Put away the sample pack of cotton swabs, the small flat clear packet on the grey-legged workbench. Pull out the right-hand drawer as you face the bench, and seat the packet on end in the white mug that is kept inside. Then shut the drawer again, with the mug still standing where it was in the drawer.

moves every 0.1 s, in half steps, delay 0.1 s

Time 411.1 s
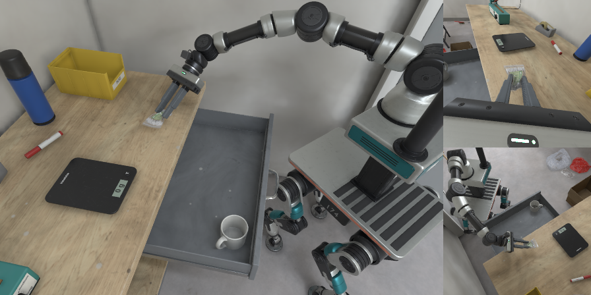C548 R451665434446556438425500566025e573596470

hold
hold
hold
hold
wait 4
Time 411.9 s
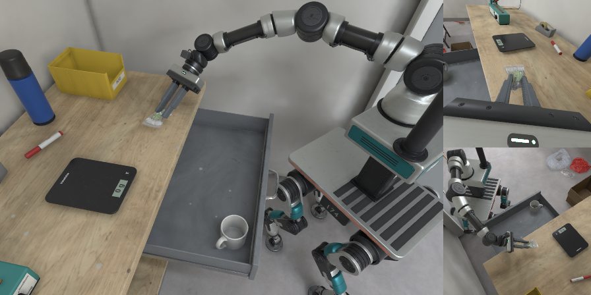C548 R451664434446556438425500566025e572596470

hold
hold
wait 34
R508500487506496498500
R520498473511488495500
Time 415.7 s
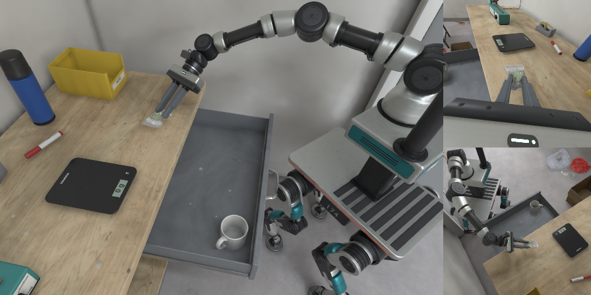C548 R451665434446556438425500566025e572596470

R537494446522478489500
R553492427531468485500
R567492409540460483500
R575492399547456483500
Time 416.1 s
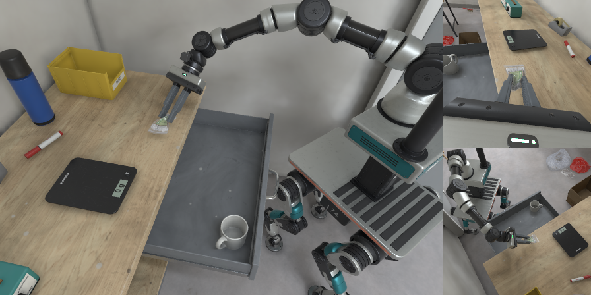C548 R458664423459569440415497553025e571586463

R580494395548456485500e486414413
R580494392551456488500e491416405
R581496394552456490500e496420399
R580496392552456494500e502422390
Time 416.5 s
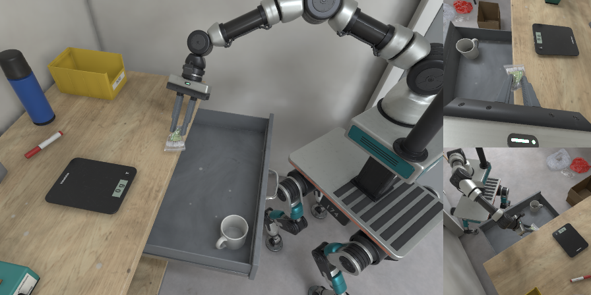C548 R471663406479586454405492529025e569572449

R582496391552456497500e507424384
R582498391553456501500e515428378
R582498391554456506500e521432373
R582500388553458508500e531438369
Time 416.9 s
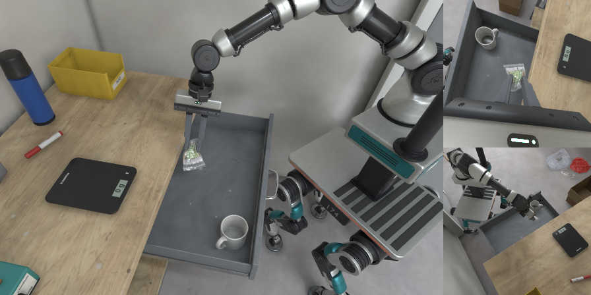C548 R483662390487596474401488505025e570563435

R582504388554458513500e537444364
R582510388552458517500
R580518390550458521500
R579530391546460523500
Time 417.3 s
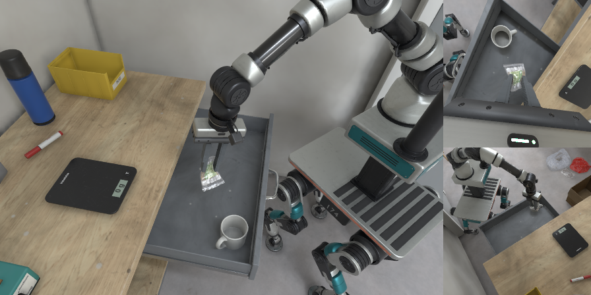C548 R498664370481598503405483473025e577551407

R575544399543462525500
R567560409540466525500
R555568423531472522500
R544568438522480516500
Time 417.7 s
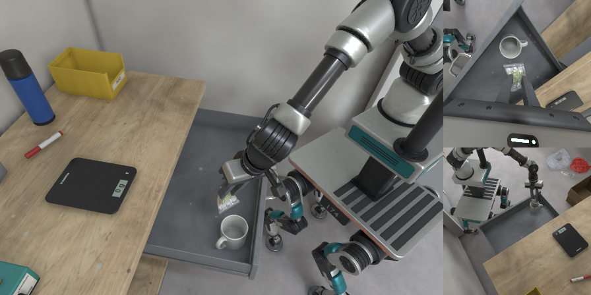C548 R508671356468593518414479453025e584551390

R531556458
R518540474
R511524487
hold
